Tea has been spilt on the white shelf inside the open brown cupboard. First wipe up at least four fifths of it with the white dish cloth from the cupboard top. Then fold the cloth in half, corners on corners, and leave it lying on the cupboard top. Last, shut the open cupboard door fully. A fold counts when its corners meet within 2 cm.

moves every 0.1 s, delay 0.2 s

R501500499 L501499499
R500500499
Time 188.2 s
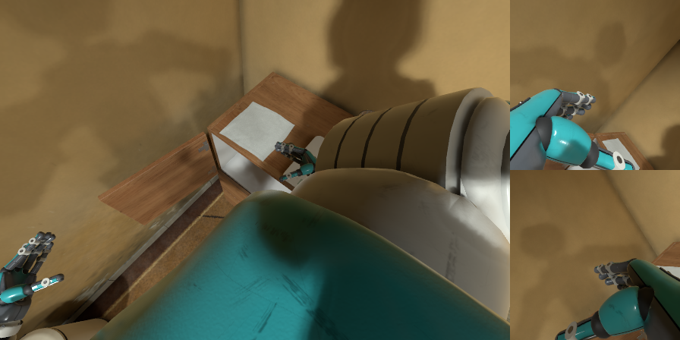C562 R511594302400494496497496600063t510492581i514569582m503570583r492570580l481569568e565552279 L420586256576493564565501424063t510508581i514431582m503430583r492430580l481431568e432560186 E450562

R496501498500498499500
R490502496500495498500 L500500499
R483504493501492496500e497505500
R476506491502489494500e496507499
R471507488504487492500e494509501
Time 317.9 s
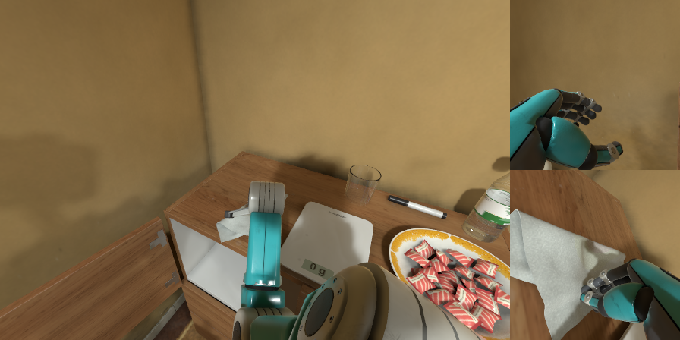C533 R503599342500600499501501600000t510531582i514537583m503533582r491532581l481534572e504589278 L409609219457547577587544522035t510491582i514447583m502446583r492446580l482445572e485589170 E440533

R501500494498500500500t500489500i500508500m500508500r500509500l500506500
R501500494498500500500l500506500
R502500494t500492500i500508500m500507500r500508500l500507500
R502500494498500500500t500494500m500506500r500505500l500507500
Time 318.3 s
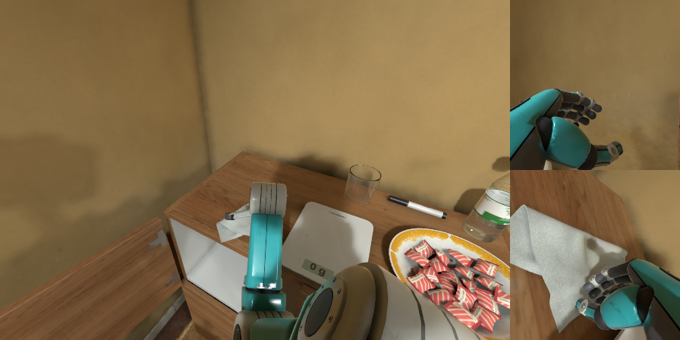C533 R504599340500600497501503600009t510521582i514541582m503541582r491541581l481541572e504589278 L409609219457547577587544522035t510491582i514447583m502446583r492446580l482445572e485589170 E440533

R502500494t500494500i500506500m500506500r500506500l501507500
R501500495498500500500t500495500i500505500m500505500r500505500l501506500
R501501495t500495500i500505500m500505500r500505500l500505500
R502503495499500500500t500496500i500504500m500504500r500504500l500504500
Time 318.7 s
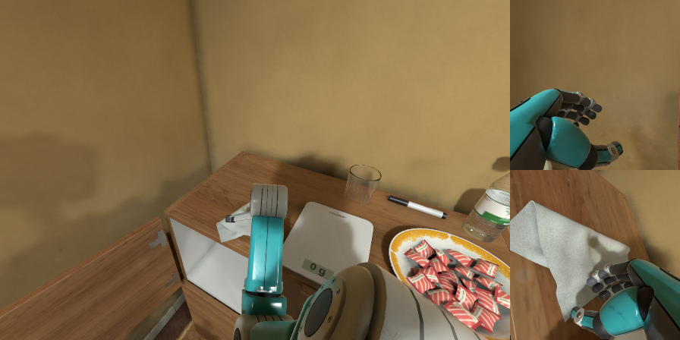C533 R504599338500600495501505600026t510513582i514549582m503549582r491549581l481550572e504590276 L409609219457547577587544522035t510491582i514447583m502446583r492446580l482445572e485589170 E440533

R502506496
R501507496499500501500t500497500i500502500m500503500r500503500l500503500
R501507496
R501507496499500500500t500496500i500504500m500504500r500504500l500503499
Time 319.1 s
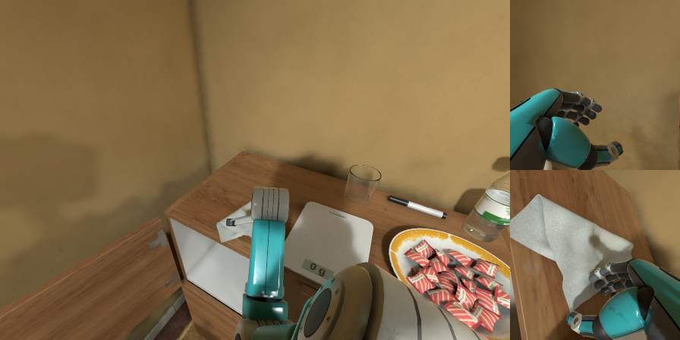C533 R504601336500600493501507600036t510508582i514554582m503554582r491554581l482556572e504590275 L409609219457547577587544522035t510491582i514447583m502446583r492446580l482445572e485589170 E440533

R498505495500501500500
R495501494501502500500t500495500i500505500m500504500r500504500l500504499
R494500492501502500500i500504500m500504501e501503492
R493500492501502500500t500495500i500505500m500505501r500504500l500505498e504503492
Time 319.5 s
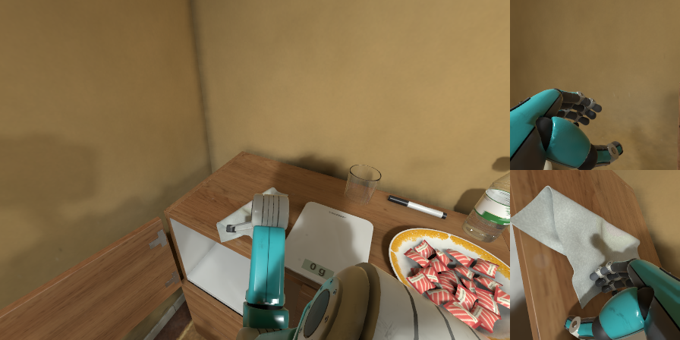C533 R504604334499600492502508600043t510505582i514557582m503558582r491558581l482558572e504591273 L409609219457547577587544522035t510491582i514447583m502446583r492446580l482445572e485589170 E440533

R494501492502502500500i500503500m500505500l500504498e503503491
R494501493504502500500t500497500i500503500m501504500r500504500l500504498e503503490
R495502493507501500500t500498500e508504487
R496503494510500499500t500498500m501501501e514505484
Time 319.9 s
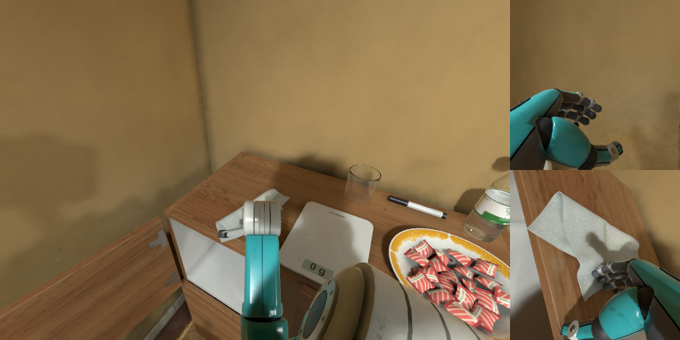C533 R501604332500600495505505600054t510499582i514563583m502564582r491562581l482561571e505592269 L409609219457547577587544522035t510491582i514447583m502446583r492446580l482445572e485589171 E440533

R497504495513500499500l499503499e518505481
R497505496514500499500e520504482
R498503497509499500500m500498500e525503494
Rm500497500e530501507
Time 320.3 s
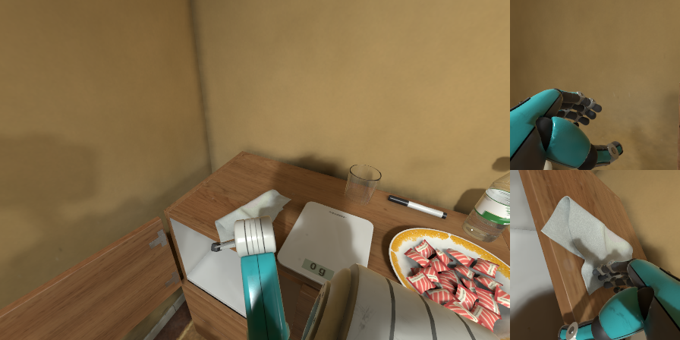C533 R499605330501600509506491599060t510497582i514565582m503568583r491565581l482563570e510594262 L409608219457547577587544522035t510491582i514447583m502446583r492446580l482445572e485589171 E440533

Re532499515
R501500500500500500500m500497500e532496518
Re531493520
R501501499502500500500i500501500r500501500l500501500e526492516
